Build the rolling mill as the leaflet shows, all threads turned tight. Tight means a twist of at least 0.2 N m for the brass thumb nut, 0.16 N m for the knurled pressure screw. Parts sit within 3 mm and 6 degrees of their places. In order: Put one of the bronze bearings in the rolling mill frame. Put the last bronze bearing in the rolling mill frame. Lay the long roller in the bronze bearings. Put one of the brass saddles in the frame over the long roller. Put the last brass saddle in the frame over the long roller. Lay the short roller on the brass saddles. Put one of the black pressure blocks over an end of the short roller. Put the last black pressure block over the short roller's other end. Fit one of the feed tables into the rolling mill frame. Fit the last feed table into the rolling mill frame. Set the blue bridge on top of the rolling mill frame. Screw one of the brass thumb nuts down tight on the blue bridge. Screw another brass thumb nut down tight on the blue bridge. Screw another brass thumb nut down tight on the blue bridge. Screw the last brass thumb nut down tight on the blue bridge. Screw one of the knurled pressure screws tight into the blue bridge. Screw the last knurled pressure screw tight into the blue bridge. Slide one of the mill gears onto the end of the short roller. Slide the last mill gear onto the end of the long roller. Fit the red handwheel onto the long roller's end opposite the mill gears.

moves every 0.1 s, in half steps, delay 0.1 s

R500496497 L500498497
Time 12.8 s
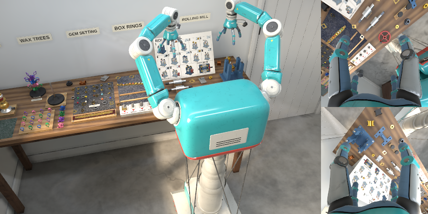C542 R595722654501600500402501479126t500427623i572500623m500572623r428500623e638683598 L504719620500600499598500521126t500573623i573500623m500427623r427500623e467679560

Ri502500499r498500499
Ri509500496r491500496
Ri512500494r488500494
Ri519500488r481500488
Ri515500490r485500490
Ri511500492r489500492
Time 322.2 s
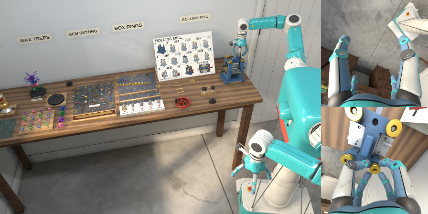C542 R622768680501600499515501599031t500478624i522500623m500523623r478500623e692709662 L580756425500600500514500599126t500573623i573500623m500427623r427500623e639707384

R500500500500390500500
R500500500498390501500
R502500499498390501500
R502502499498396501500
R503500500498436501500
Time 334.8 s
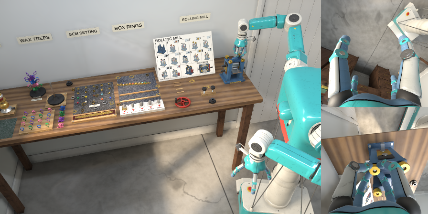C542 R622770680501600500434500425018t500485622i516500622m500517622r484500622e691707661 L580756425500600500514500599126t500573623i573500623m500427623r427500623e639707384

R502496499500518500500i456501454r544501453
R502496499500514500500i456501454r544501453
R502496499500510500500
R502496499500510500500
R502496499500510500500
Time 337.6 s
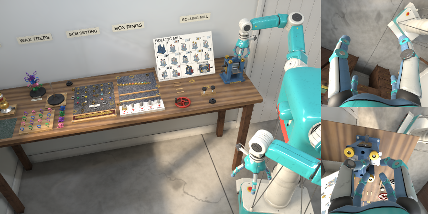C542 R620761660501600500464501407037t500475623i525500623m500525623r475500623e692705661 L580756425500600500514500599126t500573623i573500623m500427623r427500623e639707384

R469512415497408500500t500499500
R463514423497408500500
R456516430498408501500
R449518438498408501500e410568512
R444518447498408501500e406562500
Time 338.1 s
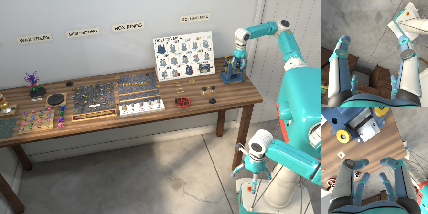C542 R610764638501600500548500412039t500474623i526500623m500526623r474500623e676721667 L580756425500600500514500599126t500573623i573500623m500427623r427500623e639707384

R437520455498406501500e406556490
R432522464500406503500
R425522472500406503500e422530477 Le500500500
R421524480500408503500e425520472
R419524487500408503500
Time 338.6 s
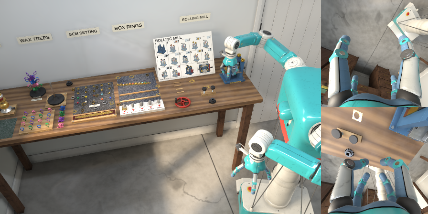C542 R592771627501600500598499481039t500474623i526500623m500526623r474500623e651734665 L580756425500600500514500599126t500573623i573500623m500427623r427500623e639707384

R414528493500406503500
R409532500500408503500
R407536504500414503500
R412538508501424502500
R435538508501444502500
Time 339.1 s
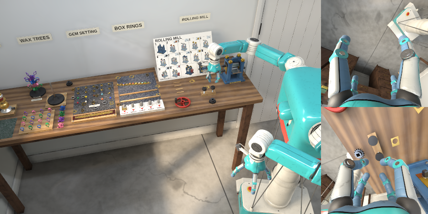C542 R568779625500600500580500560039t500474623i526500623m500526623r474500623e632741654 L580756425500600500514500599126t500573623i573500623m500427623r427500623e639707384

R458534505500462503500
R482520504500480503500
hold
hold
hold
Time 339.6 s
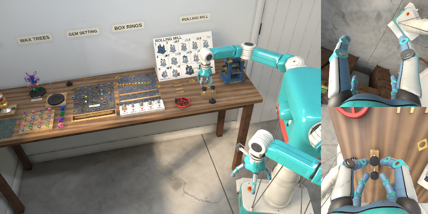C542 R557787627500600500557500582039t500474623i526500623m500526623r474500623e626744649 L580756425500600500514500599126t500573623i573500623m500427623r427500623e639707384

hold
R502518499
R500540500
R500548500499498498500
R502540499
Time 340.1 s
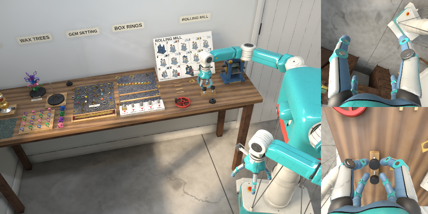C542 R557792627500600500557500582039t500474623i526500623m500526623r474500623e626746649 L580756425500600500514500599126t500573623i573500623m500427623r427500623e639707384

R503524500
hold
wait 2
Rt500505500i496500500m500495500r505500500
hold
Rt500505500i496500500m500495500r506500500
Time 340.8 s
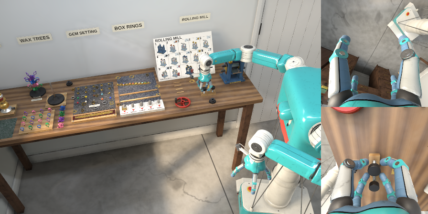C542 R557797627500600500557500582037t500475623i525500623m500525623r475500623e626749649 L580756425500600500514500599126t500573623i573500623m500427623r427500623e639707384

Rt500505500i496500500m500495500r505500500
Ri496500500m500496500
Rt500503499i496500499m500495498r505500498
Rt500506497i490500496m500489495r512500495
Rt500511494i484500492m500483491r517500491
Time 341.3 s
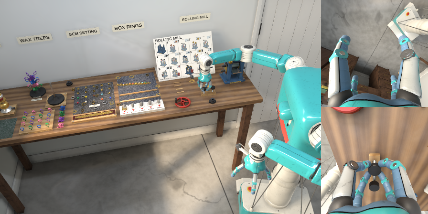C542 R557797627500600500557500582026t500481623i520500623m500520624r480500624e626749649 L580756425500600500514500599126t500573623i573500623m500427623r427500623e639707384

Rr517500491
R502496499
hold
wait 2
R502484499
R502470499
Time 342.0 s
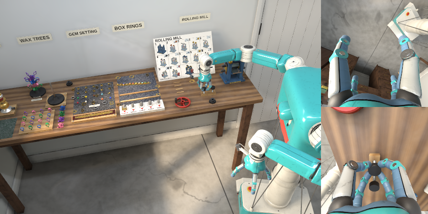C542 R557797627501600500557500582024t500482622i519500622m500519622r482500623e626749649 L580756425500600500514500599126t500573623i573500623m500427623r427500623e639707384

R501462502501500502500
R502458503
R511442507500494500500t500511495i484500492m500483492
R521426517500486500500t500511494i483500491m500482491r518500491
R540424535500474500500
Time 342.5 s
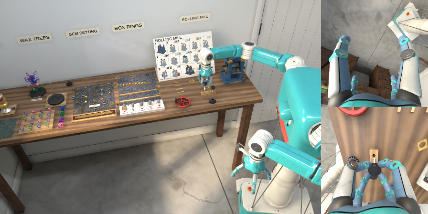C542 R559785628500600500554500584023t500482622i519500622m500519622r482500623e626744650 L580756425500600500514500599126t500573623i573500623m500427623r427500623e639707384

R558432551500464500500
R566438562500456500500
R570440564500450500500e572458543 Le500500500
R572444566500446500500e575450538
R573448568500444500500
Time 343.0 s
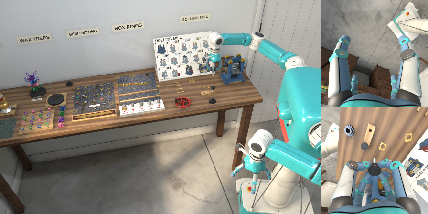C542 R575768643500600500518500598023t500482622i519500622m500519622r482500623e641734660 L580756425500600500514500599126t500573623i573500623m500427623r427500623e639707384

R574452566500444500500
R576454568500446500500
R574458569500450500500
R572464566499456498500
R560482555499468498500
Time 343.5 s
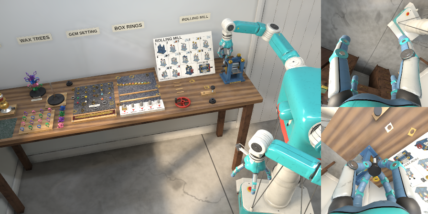C542 R595757661500600500470500595023t500482622i519500622m500519622r482500623e662724666 L580756425500600500514500599126t500573623i573500623m500427623r427500623e639707384

R542498538500480500500
R522502521502490499500
hold
R500498500500500500500
hold
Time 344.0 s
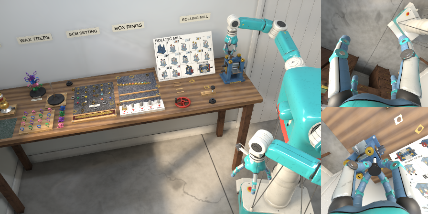C542 R602756668501600500457500590023t500482622i519500622m500519622r482500623e672720667 L580756425500600500514500599126t500573623i573500623m500427623r427500623e639707384

hold
R502508503501500502500t500514493i480500489m500479489r521500488
R504520505500500503500t500518490i473500483m500473483r528500482
R504520505t500519489i472500482m500472482r528500481
R501514502
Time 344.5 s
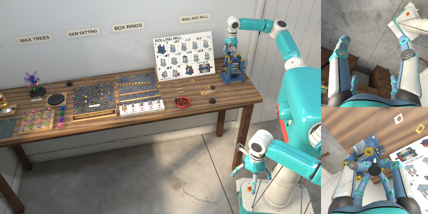C542 R603759669499600500457500590023t500482622i519500622m500518622r483500622e674719667 L580756425500600500514500599126t500573623i573500623m500427623r427500623e639707384

R500512500
R500512500501504502500
R502506499500522500500
R503500500500548500500
R502500499499574498500
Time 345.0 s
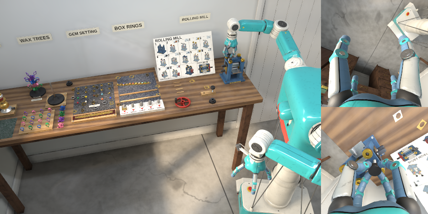C542 R603762669499600500468499595022t500482622i519500622m500518622r483500622e675720667 L580756425500600500514500599126t500573623i573500623m500427623r427500623e639707384

R502500499497594500500
R502500499498602501500
R503500498500604500500
R503500498499604498500
R503502498497604500500
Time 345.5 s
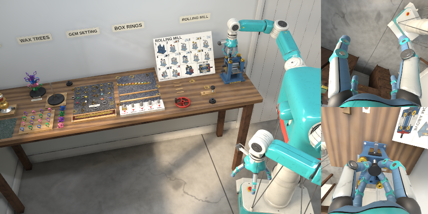C542 R603762668499600501553500585022t500482622i519500622m500518622r483500622e675719667 L580756425500600500514500599126t500573623i573500623m500427623r427500623e639707384

R503500498497602500500
R503500498499604498500
R502500496499604498500
R502500496499604498500
R500500497497604500500
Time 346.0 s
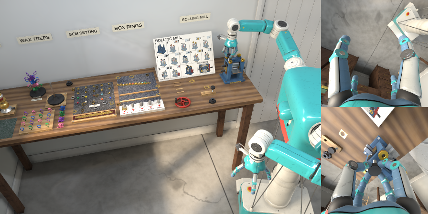C542 R602762668499600501600501505022t500482622i519500622m500518622r483500622e675719667 L580756425500600500514500599126t500573623i573500623m500427623r427500623e639707384

R500500497497604500500
R500500497497602500500
R500500497497602500500
R500500497497604500500
R500500497499604498500e499494498
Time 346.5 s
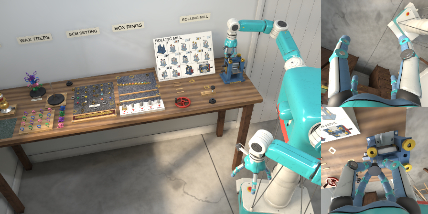C542 R602762668499600500561501421022t500482622i519500622m500518622r483500622e675720667 L580756425500600500514500599126t500573623i573500623m500427623r427500623e639707384

R500500497499604498500
R500500497497604500500
R500500497497604500500
R499500498497604500500i472499482r528499482
R499500498499602498500
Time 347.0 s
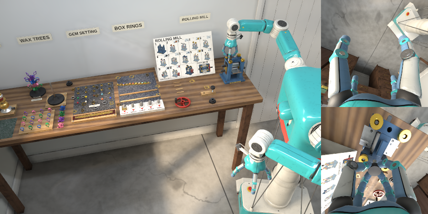C542 R602762669499600500469500405022t500482622i519500622m500518622r483500622e674719667 L580756425500600500514500599126t500573623i573500623m500427623r427500623e639707384

R499500498500602500500
R499500498498604501500
R500500500498598501500
R500500500497560500500
R499500498500522500500
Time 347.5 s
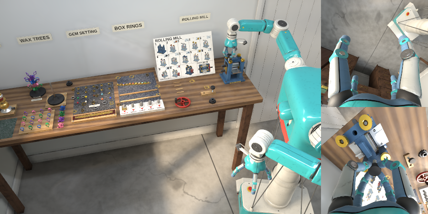C542 R602762669499600501406499465022t500482622i519500622m500518622r483500622e675719667 L580756425500600500514500599126t500573623i573500623m500427623r427500623e639707384

R499500498500504500500i472499482r528499482
hold
R499500498498498501500t500515492i478499488m500478488r522499488
R500498497498492501500t500505498i492500497m500492497r508500497
R500498497500480500500t500499500i501500500m500501500r499500500
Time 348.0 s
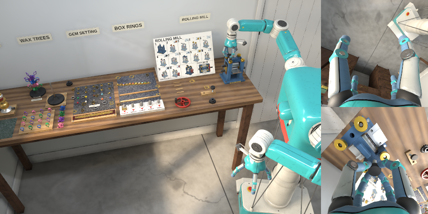C542 R602762669499600500405499469023t500482622i519500622m500518622r482500622e674719667 L580756425500600500514500599126t500573623i573500623m500427623r427500623e639707384

R500498497500446500500t500498500i502500500m500502500r498500500
R503498498501410502500t500497500i503500500m500503500r498500500
R502496499501392502500r498500500
R502494499501388502500r499500499
R500496500501388502500
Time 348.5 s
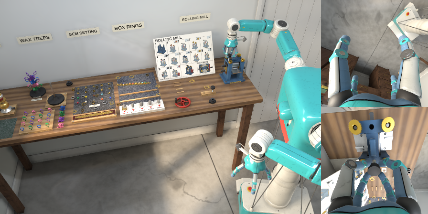C542 R602762668499600500446500416030t500478622i522500622m500522623r478500623e675719667 L580756425500600500514500599126t500573623i573500623m500427623r427500623e639707384

R501496502501390502500
R503496500501390502500m500501500r499500500
R502496499503390500500t500499500i501500500m500502500r498500500e499494498
R500496500503388500500t500498501i502500501r497500501
R500496500501390502500t500498501m500502501
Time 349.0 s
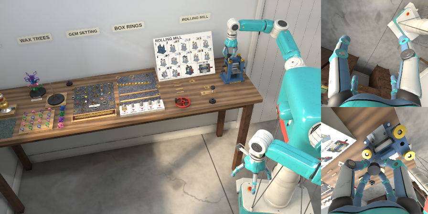C542 R602762668499600500545501411032t500478622i523500622m500523623r477500622e675719667 L580756425500600500514500599126t500573623i573500623m500427623r427500623e639707384

R503500500500390500500t500498501i502500501
R503498500501388502500m500501500
R500498500501390502500t500499500i501500500
R500498500501390502500
R502498499501390502500m500501500
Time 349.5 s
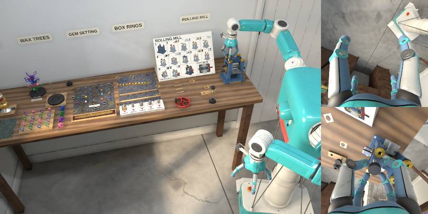C542 R602762668499600500600501492036t500475623i525500623m500524623r475500623e675719667 L580756425500600500514500599126t500573623i573500623m500427623r427500623e639707384

R503496500501390502500
R503496500503388500500
R500498500503388500500
R500498500501390502500
R500498500500390500500
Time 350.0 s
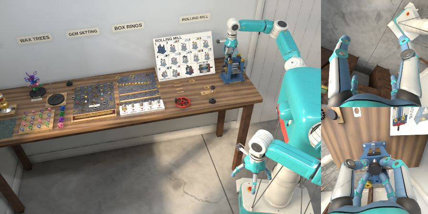C542 R602762668499600500558500582037t500475623i525500623m500525623r475500623e675720667 L580756425500600500514500599126t500573623i573500623m500427623r427500623e639707384

R502498499500390500500
R502498499501390502500
R502498499501388502500e502494499
R503500500501390502500
R501500502501390502500
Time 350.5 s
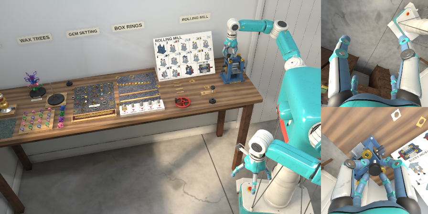C542 R602762668499600500459500591037t500475623i525500623m500525623r475500623e675720667 L580756425500600500514500599126t500573623i573500623m500427623r427500623e639707384

R501500502503390500500
R500500500503390500500
R502500499501396502500
R502500499500434500500
hold
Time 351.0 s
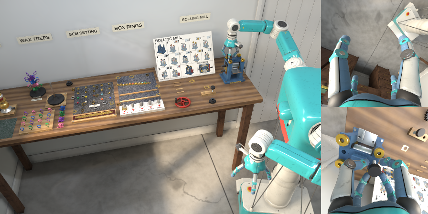C542 R603762668499600500402499518037t500475623i525500623m500525623r475500623e675720667 L580756425500600500514500599126t500573623i573500623m500427623r427500623e639707384

hold
R500498500500500500500
hold
Rt500504500i496500500m500496500r504500500
R502496499500504500500t500505500i495500500m500495500r505500500
R502496499500510500500t500505500i495500500r505500500
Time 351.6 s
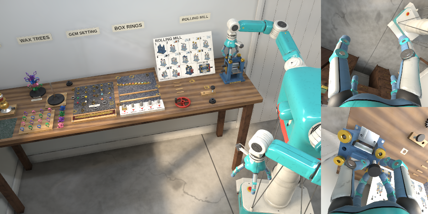C542 R602763668499600500401499515033t500477623i524500623m500524623r477500623e675720667 L580756425500600500514500599126t500573623i573500623m500427623r427500623e639707384

R502498499500520500500t500505500i495500500m500495500r505500500
R503498500500532500500t500505500i495500500m500495500r500500499
R503498500500562500500t500500499i495500500m500499500
R500498500499592498500t500505498i493500497m500492497r509500497
R500498500497606500500t500513493i482500490m500481490r521500491
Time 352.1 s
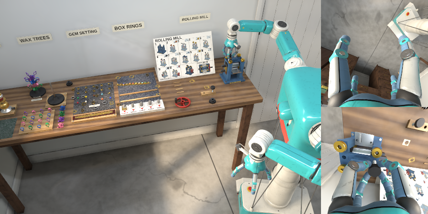C542 R602762668499600500413499550027t500481623i519500624m500521624r478500623e675720667 L580756425500600500514500599126t500573623i573500623m500427623r427500623e639707384

R501498502498608501500t500518491i476500485m500474485r527500486
R503498500500610500500t500516492i478500487m500476487r524500487
R503498500499610498500t500516491i477500486m500475485r525500486
R503498500499610498500t500518490i475500484m500472483r527500484
R503496500499608498500t500519488i472500481m500470480r530500481
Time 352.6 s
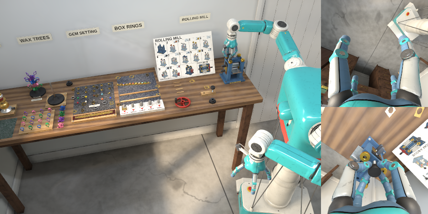C542 R602763668499600500496500600023t500483623i517500623m500520623r481500623e675720667 L580756425500600500514500599126t500573623i573500623m500427623r427500623e639707384

R503496500497608500500t500520488i471500480m500469479r531500480
R504496499498610501500
R504496499500610500500
R504496499499608498500e502494499
R506496498497608500500
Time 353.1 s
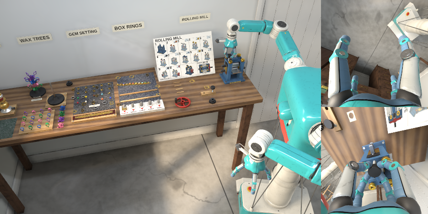C542 R602763669499600501583501556023t500483622i517500623m500519623r481500623e675720667 L580756425500600500514500599126t500573623i573500623m500427623r427500623e639707384

R505496496497610500500
R505496496499610498500
R505496496499608498500
R504496495499608498500
R504496495497608500500
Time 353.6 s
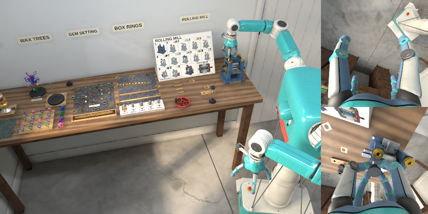C542 R602763669499600500591501459023t500483622i517500622m500519623r481500623e675719667 L580756425500600500514500599126t500573623i573500623m500427623r427500623e639707384

R502496496497608500500
R502496496499608498500
R501496494499608498500
R501496494500610500500
R499496496498608501500
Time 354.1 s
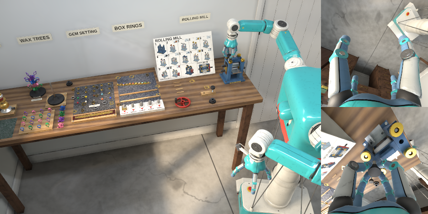C542 R603763669499600500514500401023t500483622i517500622m500519623r481500623e675719667 L580756425500600500514500599126t500573623i573500623m500427623r427500623e639707384

R499494496497608500500
R499494496497608500500
R498496497498608501500i472501480m499469479r531501480
R499494498498610501500i471501480m499469479r531501480
R499494498497602500500i471501480m499469479r531501480e499494498
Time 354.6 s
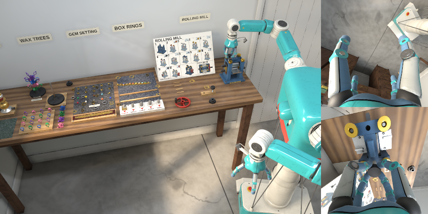C542 R603763669499600500423499436023t500483622i517500622m500519623r481500623e675719667 L580756425500600500514500599126t500573623i573500623m500427623r427500623e639707384

R499494498499564498500t500517490i475502484m499472482r528502483
R499494498500524500500t500519489i473502482m499470481r530502482
Rt500520488i472502480m499469479r531502480
Ri472502480m498469479r531502480
R500494500500498503500t500515492i478501487m499475486r525501487
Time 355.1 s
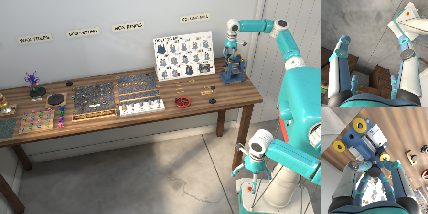C542 R603763668500600500405500470023t500483622i517500622m500519623r481500623e675718667 L580756425500600500514500599126t500573623i573500623m500427623r427500623e639707384

R500494500500492503500t500505498i492501497m500491497r509501497
R500492500500482500500t500499500i501500500m500501500r499500500
R500492500500446500500t500498500i502500500m500502500r498500500
R500494500501410502500t500497499i503500499m500503499r497500499
R502496499501392502500t500498499
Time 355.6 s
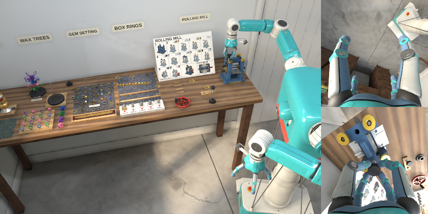C542 R603762668499600500417499444028t500480623i519500623m500521623r478500623e675718667 L580756425500600500514500599126t500573623i573500623m500427623r427500623e639707384

R500496500501388502500m500501500
R500496500503390500500i501500500
R502496499503390500500i501500500
R502496499500390500500t500499500i502500500m500501500
R501498502500390500500t500499501i502500501
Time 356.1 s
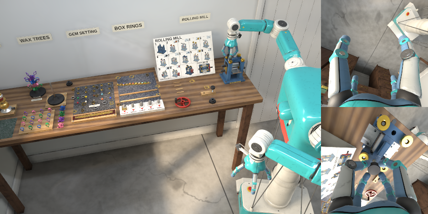C542 R602762668499600500505500400031t500478622i521500622m500523623r477500623e675719667 L580756425500600500514500599126t500573623i573500623m500427623r427500623e639707384

R501498502501388502500
R502498499501390502500
R502496499501390502500t500499500
R502498499503388500500e502494499
R501498502501390502500
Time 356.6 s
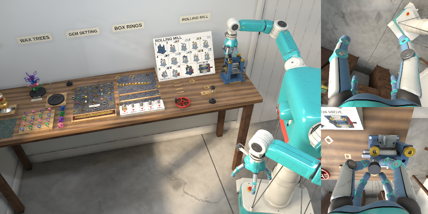C542 R602762668499600500588501453033t500477623i523500623m500524623r477500623e675720667 L580756425500600500514500599126t500573623i573500623m500427623r427500623e639707384

R501496502501390502500
R503498500501390502500
R502498499501388502500
R500498500501388502500
R500498500501390502500
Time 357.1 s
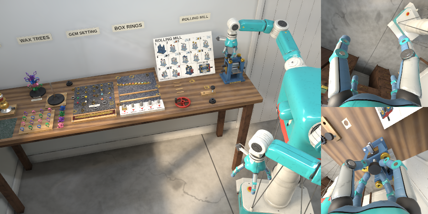C542 R603762668499600500585501552034t500476623i523500623m500524623r477500623e675719667 L580756425500600500514500599126t500573623i573500623m500427623r427500623e639707384

R502498499501390502500
R502496499501390502500
R503496500503390500500
R501498502503390500500
R500500500500388500500
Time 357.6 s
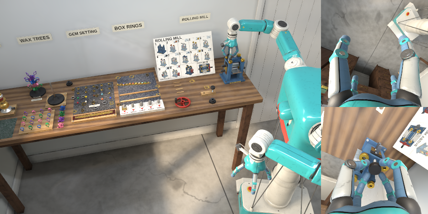C542 R603762668499600501500499600034t500476623i523500623m500524623r477500623e675720667 L580756425500600500514500599126t500573623i573500623m500427623r427500623e639707384

R502500499500390500500
R502500499501390502500
R502500499501388502500
R500500500501390502500e502496499
R500500500503398500500
